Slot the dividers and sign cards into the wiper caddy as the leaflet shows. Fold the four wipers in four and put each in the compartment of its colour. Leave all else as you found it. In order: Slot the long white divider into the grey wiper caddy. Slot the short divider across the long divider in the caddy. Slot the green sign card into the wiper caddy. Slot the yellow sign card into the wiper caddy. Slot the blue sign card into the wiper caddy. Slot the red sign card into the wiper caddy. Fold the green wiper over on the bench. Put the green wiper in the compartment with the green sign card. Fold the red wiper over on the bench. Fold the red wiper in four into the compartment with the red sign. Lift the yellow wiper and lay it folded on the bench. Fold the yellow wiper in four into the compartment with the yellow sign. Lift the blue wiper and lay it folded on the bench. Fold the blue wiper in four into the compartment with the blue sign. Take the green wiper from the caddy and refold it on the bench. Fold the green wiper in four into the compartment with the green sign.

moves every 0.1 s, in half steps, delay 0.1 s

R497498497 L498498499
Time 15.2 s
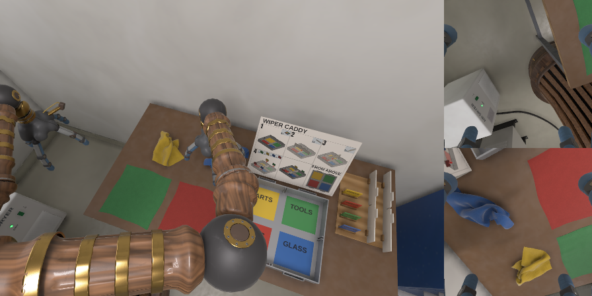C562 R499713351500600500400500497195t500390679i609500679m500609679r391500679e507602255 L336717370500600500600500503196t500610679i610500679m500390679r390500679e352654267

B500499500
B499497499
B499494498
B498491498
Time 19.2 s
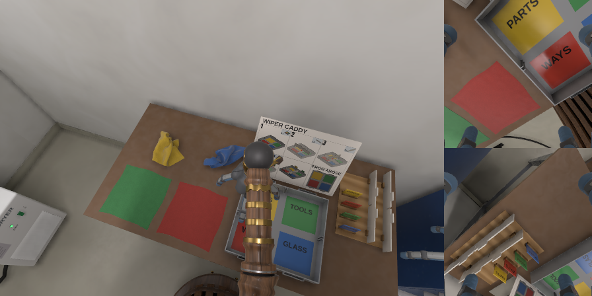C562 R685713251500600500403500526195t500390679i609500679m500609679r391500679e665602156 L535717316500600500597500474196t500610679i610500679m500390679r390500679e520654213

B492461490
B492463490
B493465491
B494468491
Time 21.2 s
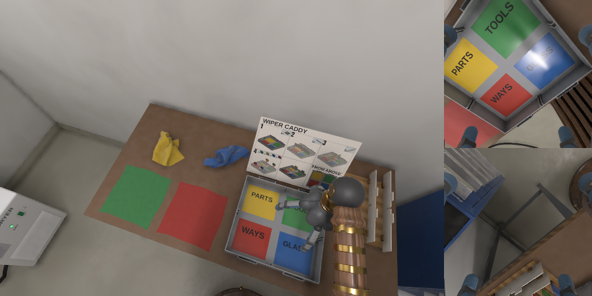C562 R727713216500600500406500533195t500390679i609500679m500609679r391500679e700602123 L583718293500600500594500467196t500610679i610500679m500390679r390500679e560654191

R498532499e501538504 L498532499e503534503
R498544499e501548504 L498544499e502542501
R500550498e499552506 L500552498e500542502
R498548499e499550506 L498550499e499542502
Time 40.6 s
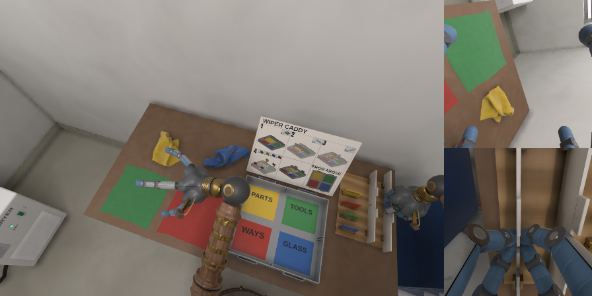C562 R691764311500600500456500590003t500488677i511501678m501511678r489499677e673650217 L457700322421553530439427468196t500610679i610500679m500390679r390500679e482709212

Rt502526481 L482480510504504483500e477494524
Rt502526481 L483480508502504483500e476494522
Rt502526481 L483480506503506485500e472494521
Rt502526481 L483480506503506487500e469496517
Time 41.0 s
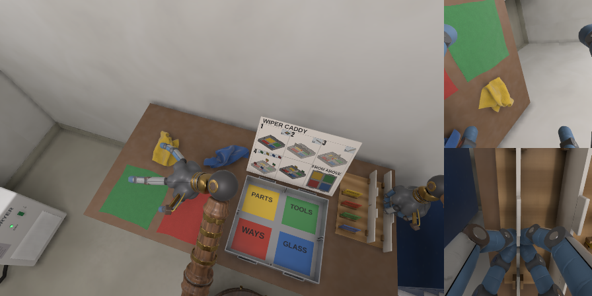C562 R691763311500600500456500590003t500488677i511501678m501511678r489499677e673650217 L454696324429561534430436469196t500610679i610500679m500390679r390500679e477708216

Rt502526481 L482478502503506487500e469494517
Rt502526481 L482478502503508487500e469494516
Rt502526481 L484478500504508489500e468494512
Rt502526481 L485480497504508489500e466494512
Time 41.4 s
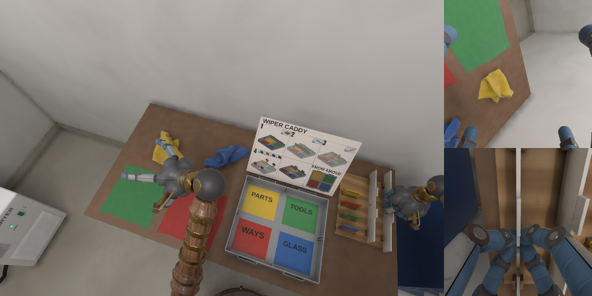C562 R690763311500600500456500590003t500488677i511501678m501511678r489499677e673650217 L451691325437567540423443471196t500610679i610500679m500390679r390500679e471707217

Rt502526481 L485480495502508489500e465494510
Rt502526481 L486480491502508489500e465492508
Rt502526481r533510474 L488482491502510491500e462492505
Rt502526481 L487484489500510492500e462492503
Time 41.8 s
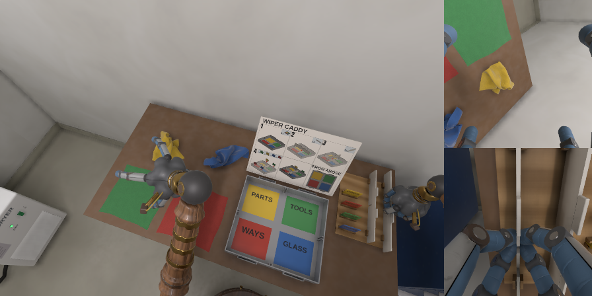C562 R690763311500600500456500590003t500488677i511501678m501511678r489499677e673650217 L449687324445570545417450476196t500610679i610500679m500390679r390500679e464706217

Rt502526481 L487484487500510492500e462492503
Rt502526481 L491484486502508491500e459492501
Rt502526480i462488467 L493486487502508489500e455490500
Rt502526480m496462468 L496488491505506485500e449486500
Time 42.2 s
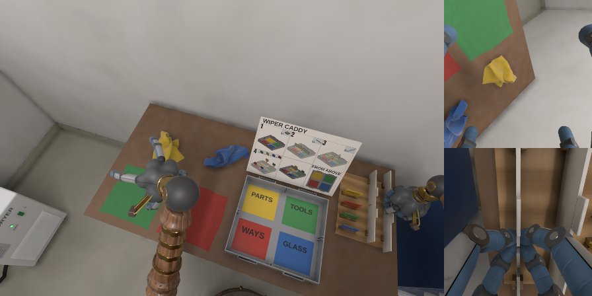C562 R690763311500600500456500590003t500488677i511501678m501511678r489499677e673650217 L447684322453573549412456482196t500610679i610500679m500390679r390500679e456705216

Rt502526481 L501494498508500480500e439482502
Rt502526481 L509500504511492475500e433478505
Rt502526481m496462469 L512504509512488473500e438476508
Rt502526481 L513508511510484473500e445478513
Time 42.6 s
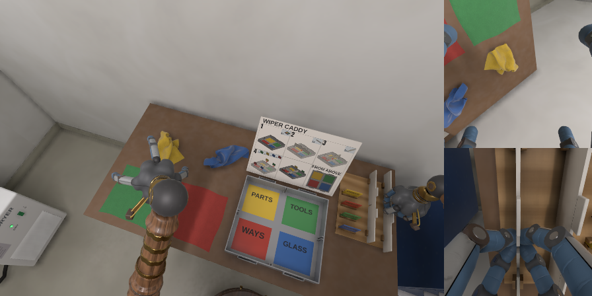C562 R690763311500600500456500590003t500488677i511500678m501511678r489499677e673650217 L450684323463576554407473474196t500610679i610500679m500390679r390500679e443701215

Rt502526481 L513510513508482473500e452478515
Rt502526481 L511510514508482473500e456476514
Rt502526481 L511512512506482474500e458478514
Rt502526481 L511512510506480474500e460478515
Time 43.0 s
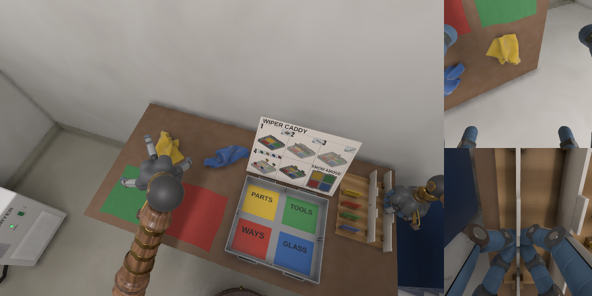C562 R690763311500600500456500590003t500488677i511500678m501511678r489499677e673650217 L453687327470579554409494459196t500610679i610500679m500390679r390500679e434696217

Rt502526481 L511512510506480474500e462476515
Rt502526481 L510512508505480476500e462474515
Rt502526481 L510512506503478477500e465474516
Rt502526481 L507512504501478477500e467474516
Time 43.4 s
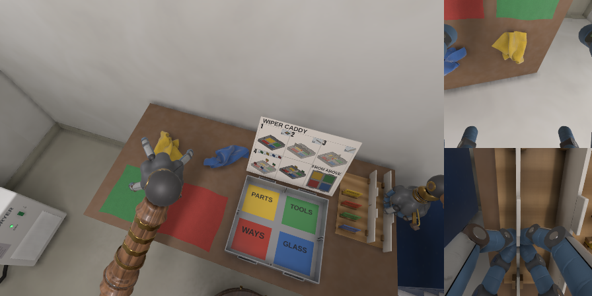C562 R690763311500600500456501590003t500488677i511500678m501511678r489499677e673650217 L455690329476582552418512444196t500610679i610500679m500390679r390500679e426691219

Rt502526481 L507514503501478477500e466474514
Rt502526481 L506514501501478477500e468474514
Rt502526481i462487467 L504512499499476478500e468474514
Rt502526481r533511474 L504512499499476478500e471474515
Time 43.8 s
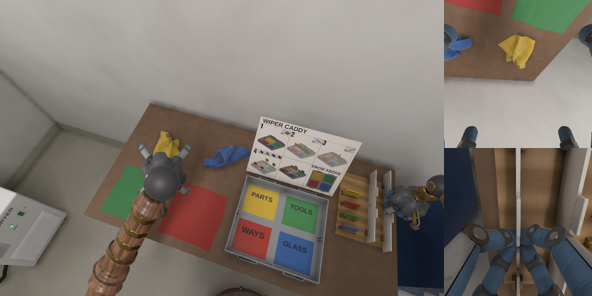C562 R690763311500600500456501590003t500488677i511500678m501511678r489499677e673650217 L457694330481585548433525430196t500610679i610500679m500390679r390500679e418686221

Rt502527481 L504514499499476478500e470474513
Rt502527481 L501514496497476480500e472472513
Rt502527481 L501512494495474481500e473472515
Rt503527481 L499510494496474482500e475472514
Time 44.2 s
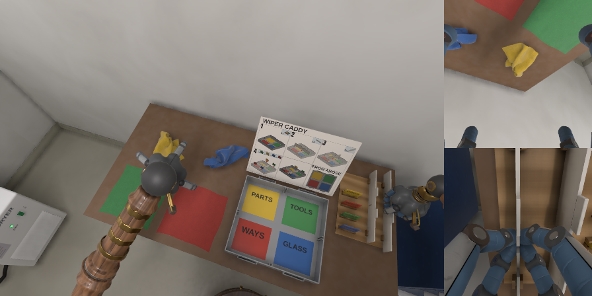C562 R690763311500600500456501590003t500488677i511500678m501511678r489499677e673650217 L458697329486589544454533418196t500610679i610500679m500390679r390500679e412680223

Rt503527481 L499510494496474482500e474472512
Rt503527481 L499510494496474482500e476472512
Rt503527481 L498510492496474484500e476474512
Rt503527481 L496510491494474485500e478474511
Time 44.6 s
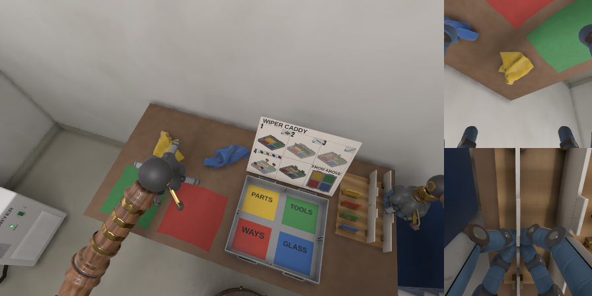C562 R690763311500600500456501590003t500488677i511500678m501511678r489499677e673650217 L458700328489592538476535409196t500610679i610500679m500390679r390500679e406675224

Rt503527480 L496510491494474485500e478474513
Rt503527480 L496510491494474485500e480472513
Rt503527480r532511475 L495508489493472487500e480472513
Rt503527480 L493506489493472487500e482472512
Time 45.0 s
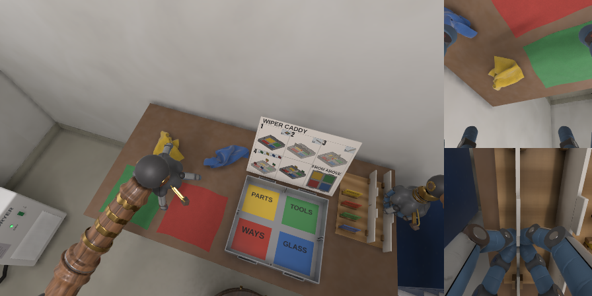C562 R690763311500600500456501590003t500488677i511500678m501511678r489499677e673650217 L457703327491594532501532405196t500610679i610500679m500390679r390500679e401669225

Rt503527480 L493508489495474487500e481474508
Rt503527480 L493506489495474489500e484476510
Rt503527480 L493506487494474491500e487476513
Rt503527480 L493504489494474491500e485474514
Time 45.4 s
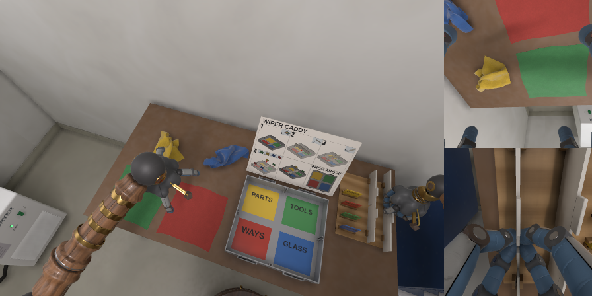C562 R690763311500600500456501590003t500488677i511500678m501511678r489499677e673650217 L456705324493596526523527407196t500610679i610500679m500390679r390500679e397663226

Rt503527480 L493504489494474491500e486474511
Rt503527480i461486467 L493504489494474491500e488476511
Rt503527480 L493504487494476491500e488478509
Rt503527480 L491502488494476493500e488478511
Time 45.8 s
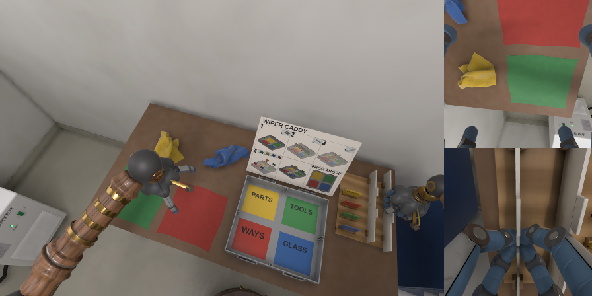C562 R690763311500600500456501590003t500488677i511500678m501511678r489499677e673650217 L454706322495598520544520412196t500610679i610500679m500390679r390500679e394658227

Rt503527480m495462469 L491502490494476493500e490478511
Rt503527480r532512475 L493502489494476493500e490478511
Rt503527480 L493500489495476495500e490478511
Rt503527480 L493500489495478495500e492480510
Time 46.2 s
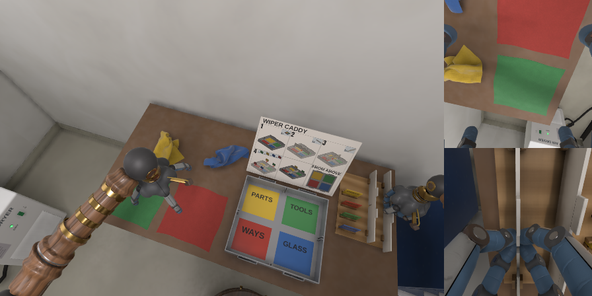C562 R690763311500600500456501590003t500488677i511500678m501511678r489499677e673650217 L452707320496599515561514422196t500610679i610500679m500390679r390500679e391654228

Rt503527480 L491500490495478495500e492480510
Rt503527480 L491500490495478495500e492480510
Rt503527480 L493500489495480497500e494482510
Rt503527480 L493500489495482497500e496482509
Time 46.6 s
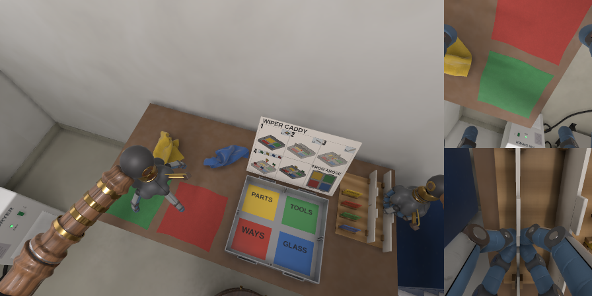C562 R690763311500600500456501590003t500488677i511500678m501511678r489499677e673650217 L451708318497599511573509433196t500610679i610500679m500390679r390500679e389649228

Rt503527480 L494500491495482497500e496484509
Rt503527480 L494498491495482497500e496484511
Rt503527480 L494498491495482497500e496486511
Rt503527480 L494498491495484497500e496486509
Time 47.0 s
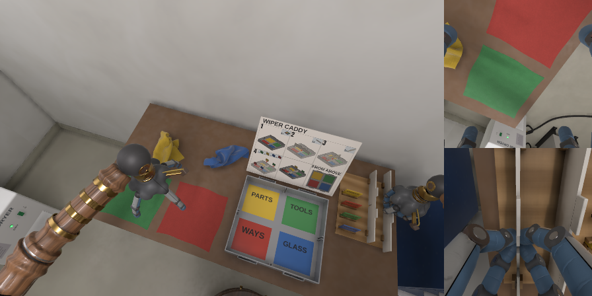C562 R690763311500600500456501590003t500488677i511500678m501511678r489499677e673650217 L449708317498600507583505444196t500610679i610500679m500390679r390500679e387646228

Rt503527480 L494498491498484499500e496486509
Rt503527480 L496498493498484499500e496486507
Rt503527480 L496498493496486499500e498488511
Rt503527480 L496496493496488499500e500490510
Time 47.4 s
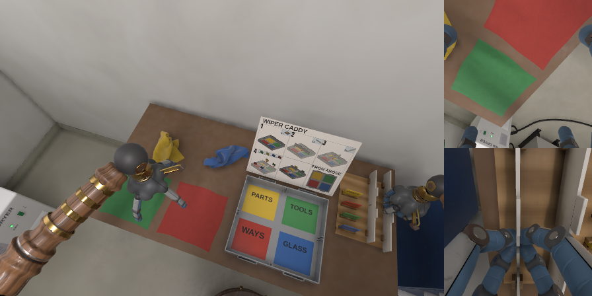C562 R690763311500600500456501590003t500488677i511500678m501511678r489499677e673650217 L448708316499600504589503454196t500610679i610500679m500390679r390500679e386643229

Rt503527480 L496498493498490499500e500492508
Rt503527480i461485467 L496498493498490500500e497492507
Rt503527480 L497496495498490500500e500494508
Rt503527480 L499496494498492499500e500492508
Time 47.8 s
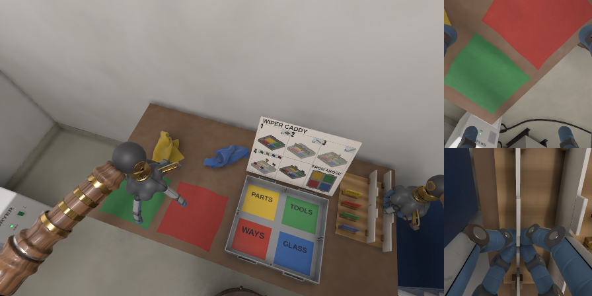C562 R690763311500600500456501590003t500488677i511500678m501511678r489499677e673650217 L447708315499600502592501462196t500610679i610500679m500390679r390500679e385641229

Rt503527480 L499498494498492499500
Rt503527480 L497498495500492500500e502494510
Rt503527480 L499498496500494500500e500492508
Rt503527480 L499498496500496500500
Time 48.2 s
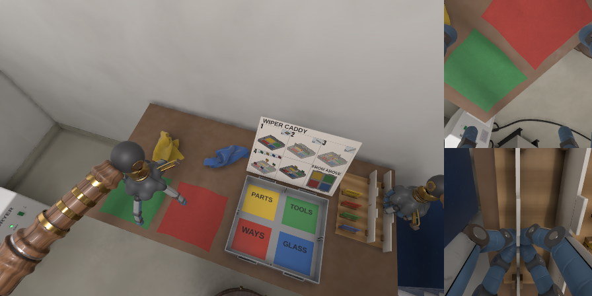C562 R690763311500600500456501590003t500488677i511500678m501511678r489499677e673650217 L446708314500600501594500467196t500610679i610500679m500390679r390500679e384639229

Rt503527480 L499498496
Rt503527480i461485466 L499498496500498500500
Rt503527479
Rt503527479
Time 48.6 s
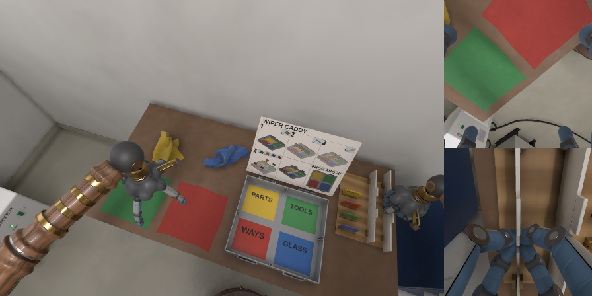C562 R690763311500600500456501590003t500488677i511500678m501511678r489499677e673650217 L446708314500600500595500468196t500610679i610500679m500390679r390500679e384640229

Rt503527480m495463469
Rt503527480r532513475
Rt503527480
Rt503527480
Rt503527480
Rt503527480 L503496495
Rt503527480 L505496495
Rt503527480
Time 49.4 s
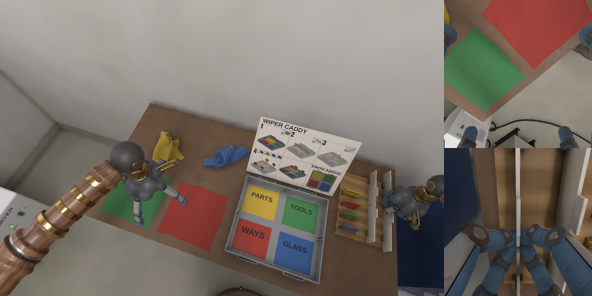C562 R690763311500600500456501590003t500488677i511500678m501511678r489499677e673650217 L447708314500600500595500468196t500610679i610500679m500390679r390500679e384640229

Rt503527480
Rt503527480
Rt504527480
R500496498t504527480
R500492498t504527480
R501482496t504527480
R501472496t504527480
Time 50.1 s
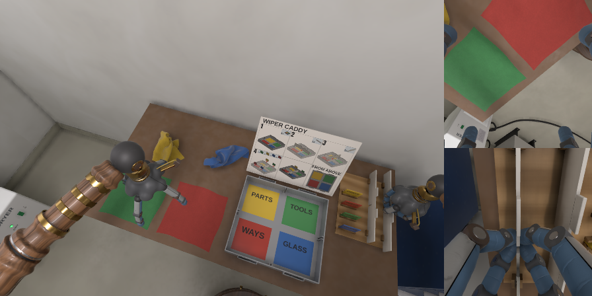C562 R690763312500600500456501590003t500488677i511500678m501511678r489499677e673650217 L447708314500600500595500468196t500610679i610500679m500390679r390500679e384640229

R501464496t504527480m494463470
R500456498t504527480
R501454498t504527480
R499454496t504527480i461484466
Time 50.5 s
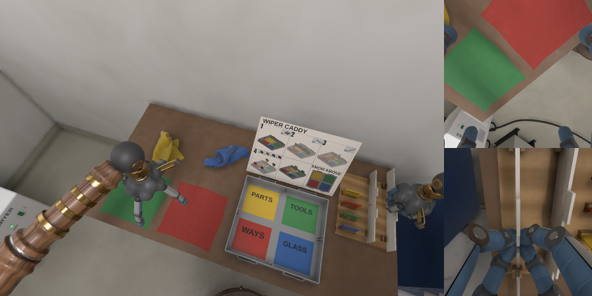C562 R690754311501600500456500590003t500488677i511500678m501511678r489499677e678646214 L447708314500600500595500468196t500610679i610500679m500390679r390500679e384640229

R499454496t504527480e514476499
R501454498t504527480e513474501
R501456498t504527480e508480500
R501460498t504527480e506482501
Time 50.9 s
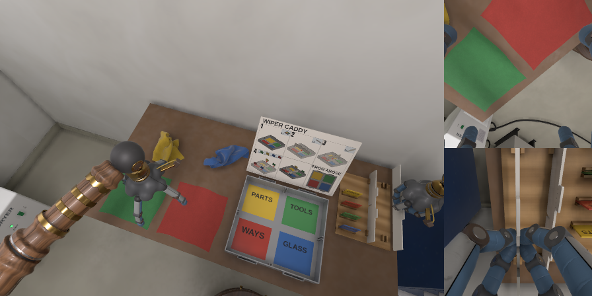C562 R690744311501600500456500590003t500488677i511500678m501511678r489499677e682641211 L447708314500600500595500468196t500610679i610500679m500390679r390500679e384640229

R501468498t504527480
R499480496t504527480
R499488496t504527480
Rt504527480
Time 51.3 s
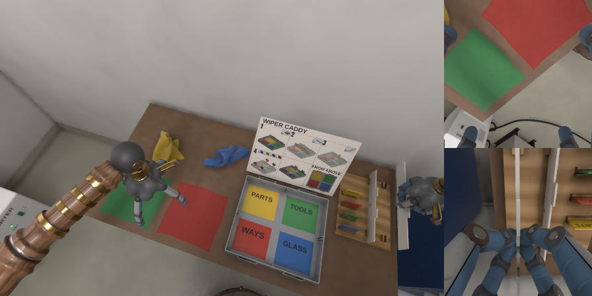C562 R690739311501600500456500590003t500488677i511500678m501511678r489499677e684639211 L447708314500600500595500468196t500610679i610500679m500390679r390500679e384640229

Rt504527480r531513476
R500498498t504527480
Rt504527480
Rt504527480
Rt504527480
R503498497t504527480
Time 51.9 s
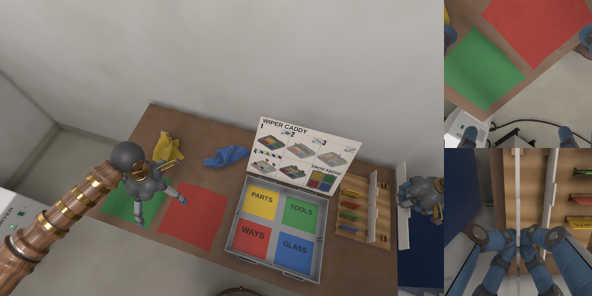C562 R690738311500600500456501590003t500488677i511500678m501511678r489499677e684639211 L447708314500600500595500468196t500610679i610500679m500390679r390500679e384640229

Rt504527480
Rt504527480
Rt504527480
Rt504527480
Rt504527480r531514476
R497498495502502500500t504527480
R493498489502506500500t504527480
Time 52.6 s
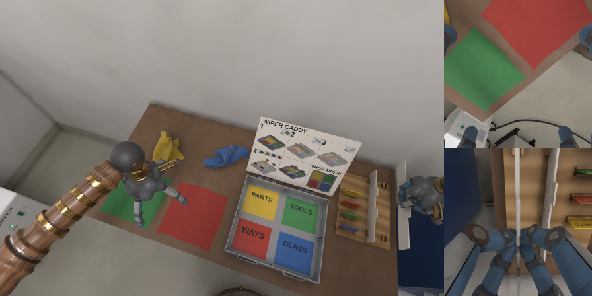C562 R690738311500600500456500590003t500488677i511500678m501511678r489499677e684639210 L447708314500600500595500468196t500610679i610500679m500390679r390500679e384640229

R486498483500510500500t504527480
R478498478500516500500t504527480
R471498474500520500500t504527480
R466498471500522502500t504527480
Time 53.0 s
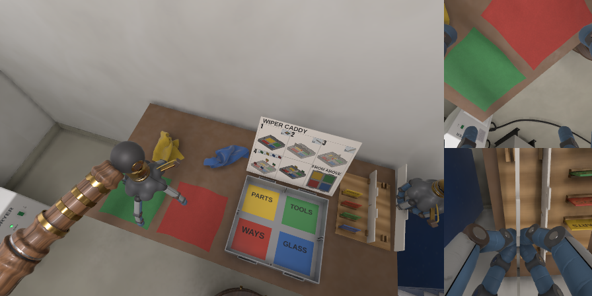C562 R686738308501600500466500594003t500488677i511500678m501511678r489499677e686640205 L447708314500600500595500468196t500610679i610500679m500390679r390500679e384640229

R466498471500524502500t504527480e508506482
R466498471500524502500t504527480
R468498468498522500500t504527480
R466498469498522500500t504527480i461484465
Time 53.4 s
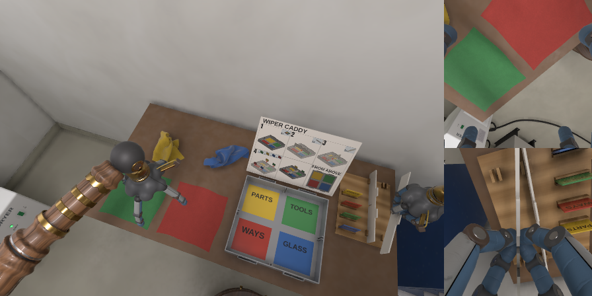C562 R679738302500600501483499599003t500488677i511500678m501511678r489499677e689642199 L447708314500600500595500468196t500610679i610500679m500390679r390500679e384640229

R466496471500524502500t504527480
R466498471500524502500t504527480
R466498469500522500500t504527480
R464498469500522500500t504527480e501510485
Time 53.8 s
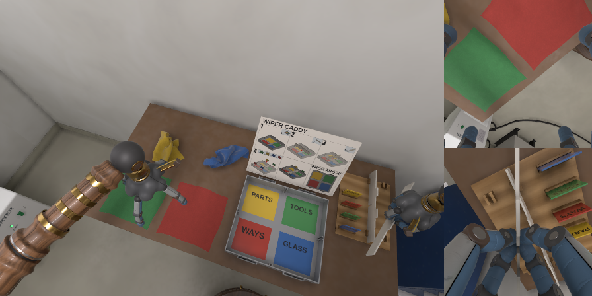C562 R671738295500600501501499600003t500488677i511500678m501511678r489499677e690646193 L447708314500600500595500468196t500610679i610500679m500390679r390500679e384640229

R466498471498524500500t504527480m493463470e499508488
R466498471499524502500t504527480e497514488
R463500474500522502500t504527480e497518486
R461498474500522500500t504528480
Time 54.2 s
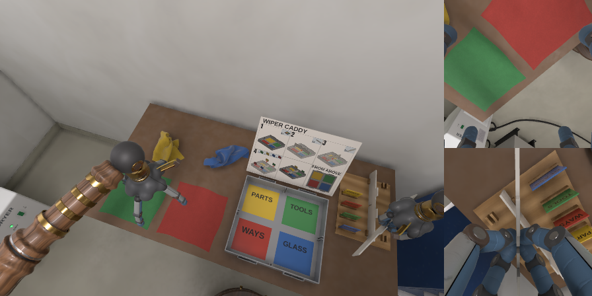C562 R663738289500600500520500598003t500488677i511500678m501511678r489499677e690649189 L447708314500600500595500468196t500610679i610500679m500390679r390500679e384640229

R458498477500522500500t504528480i461483465
R456498479500524502500t504527480
R449498483499524502500t504528479
R441498487498522500500t504528479
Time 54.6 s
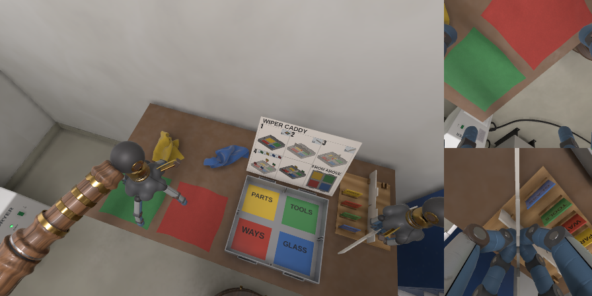C562 R653738285500600501537499593003t500488677i511500678m501511678r489499677e688654187 L447708314500600500595500468196t500610679i610500679m500390679r390500679e384640229

R435500495500520500500t504528479e482518519
R434498501500518500500t504528479e479516525
R433498505500516500500t504528479e476518530
R432500508500516502500t504528479e472520531
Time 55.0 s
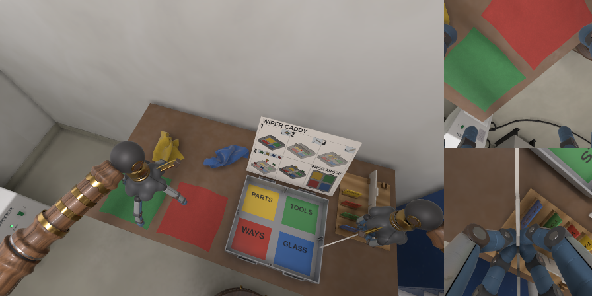C562 R639738284500600500551500586003t500488677i511500678m501511678r489499677e684658191 L447708314500600500595500468196t500610679i610500679m500390679r390500679e384640229

R434498507500514500500t504528479e471518534
R434498509500514500500t504528479e471518534
R434498509500516502500t504528479e469520534
R434498509502516500500t504528479e469518534 L501496498
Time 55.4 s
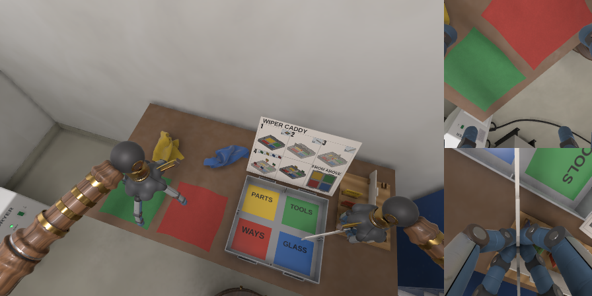C562 R624738287500600500561500579003t500488677i511500678m501511678r489499677e677662198 L447708314500600500595500468196t500610679i610500679m500390679r390500679e384640229

R434498507502514500500t504528479e467516534
R434498507500514502500t504528479e465516533
R434498509500516502500t504528479e463516533
R434500509502516500500t504528479e461516536
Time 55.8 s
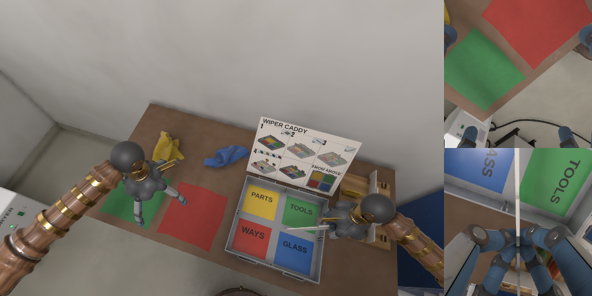C562 R609737289500600500570500571003t500488677i511500678m501511678r489499677e669666205 L447707314500600500595500468196t500610679i610500679m500390679r390500679e384639229

R434498507502514500500t504528479e459516536
R434498507500514502500t504528479e459514534
R434498509500516502500t504528479e457512535
R436498509502516500500t504528479e455512535
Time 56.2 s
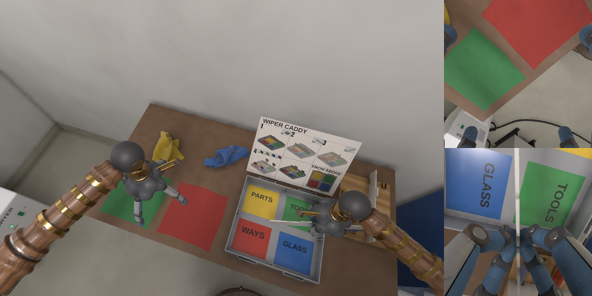C562 R593738291500600500578500562003t500488677i511500678m501511678r489499677e660669212 L447707314500600500595500468196t500610679i610500679m500390679r390500679e384639229

R434498507502514500500t505528479e455510535
R434498507502514501500t505528479e454510533
R434498509502516501500t505528479e452508534
R436500507502516500500t505528479
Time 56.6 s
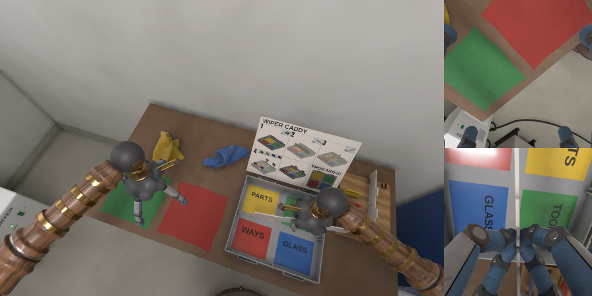C562 R578738294500600501585499552003t500488677i511500678m501511678r489499677e650671219 L447708314500600500595500468196t500610679i610500679m500390679r390500679e384640229

R444510507502512500500t505528479
R456524504500510502500t505528479
R476536502t505528479
R494544499t505528479e485508499
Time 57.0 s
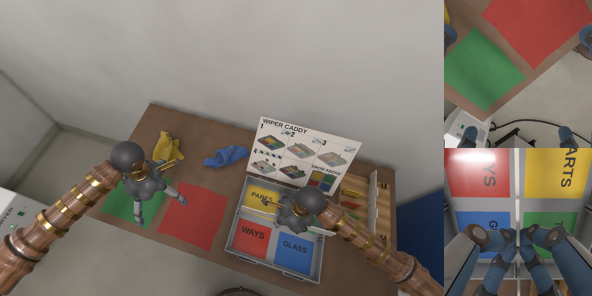C562 R567742296500600501590500544003t500488677i511500678m501511678r489499677e642674222 L446708314500600500595500468196t500610679i610500679m500390679r390500679e384639229

R501536496t505528479e492504500
R501520498t505528479
R501508498t505528479
Rt505528479
